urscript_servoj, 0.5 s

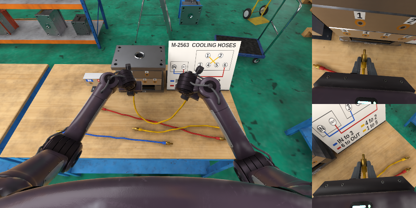R joints 21 15 -23 98 -47 -95 101, 562 -168 1005, 43 -28 -86, -54 -84 0, 17. L joints 31 13 -27 73 -42 -67 66, 635 128 935, 41 0 -91, 0 -100 0, 17. Torso joints 869. Base. Head 0 56. Camera 128 1 1568, 55 0 -83, 0 -100 0
servoj([0.3700, 0.2616, -0.4092, 1.7039, -0.8281, -1.6524, 1.7641]) # right
rq_move(216) # right
servoj([0.5465, 0.2351, -0.4778, 1.2754, -0.7337, -1.1767, 1.1540]) # left
rq_move(216) # left
set_torso([0.869])
set_base([0.000, 0.000, 0.0000])
set_head([0.0016, 0.9788])

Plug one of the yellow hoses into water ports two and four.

servoj([0.3781, 0.2563, -0.4279, 1.7017, -0.8357, -1.6394, 1.7471]) # right
rq_move(255) # right
servoj([0.5971, 0.2279, -0.5065, 1.1945, -0.6899, -1.1299, 1.1224]) # left
rq_move(255) # left
set_base([0.000, 0.000, 0.0002])
